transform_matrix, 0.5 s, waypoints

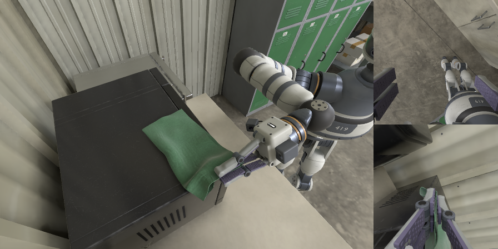R 529 -438 317, 69 -71 -17, -15 -36 92, 2. L 338 221 272, 0 0 -100, 0 -100 0, 120. Camera 702 -455 662, -60 -20 -77, -28 96 -3
right matrix: 0.711 -0.150 0.688 0.529 0.608 -0.362 -0.707 -0.438 0.355 0.920 -0.166 0.317; gripper: 0.002
left matrix: 1.000 0.000 0.003 0.338 0.000 -1.000 -0.002 0.221 0.003 0.002 -1.000 0.272; gripper: 0.120

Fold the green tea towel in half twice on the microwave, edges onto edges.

right matrix: 0.411 -0.572 0.710 0.489 0.209 -0.699 -0.684 -0.480 0.887 0.429 -0.168 0.357; gripper: 0.000
left matrix: 1.000 0.000 0.005 0.339 0.000 -1.000 -0.002 0.220 0.005 0.002 -1.000 0.272
